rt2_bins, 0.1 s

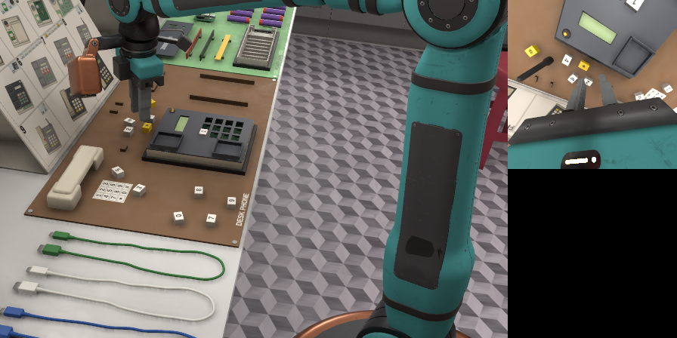R 657 -74 60, 0 0 -100, -87 49 0, 26. Camera 49 745 635, 33 -75 -57, -89 -45 8

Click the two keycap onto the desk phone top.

0 131 129 127 128 128 156 195
